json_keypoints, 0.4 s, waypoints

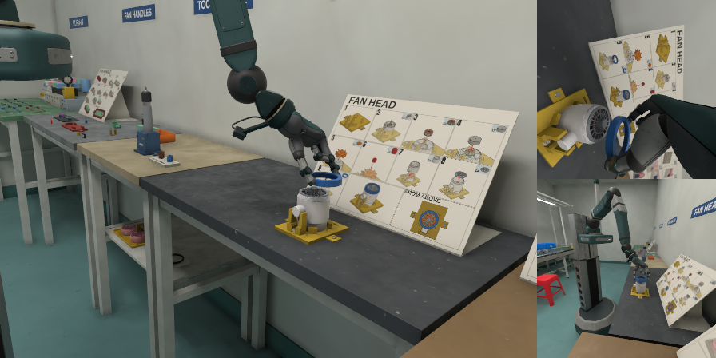R 642 -120 126, 28 -53 -80, 88 47 0, 44, tips 15 6 124, 15 86 125, 6 45 63. Base. Camera 321 -860 343, 26 93 -27, 97 -26 4
{"arm": {"points": [607.9, -57.1, 222.1, 613.6, -135.3, 125.8, 670.1, -104.9, 125.7], "thumb": [14.9, 6.0, 124.4], "index": [15.3, 85.7, 125.2], "middle": [6.4, 44.6, 62.7]}, "base": [0.0, 0.0, 0.000]}

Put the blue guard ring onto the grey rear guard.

{"arm": {"points": [594.4, -34.9, 217.2, 609.0, -108.9, 120.8, 651.1, -84.5, 120.7], "thumb": [15.7, 19.9, 123.4], "index": [16.2, 72.3, 124.4], "middle": [6.4, 44.1, 63.4]}, "base": [-0.1, 0.0, 0.001]}
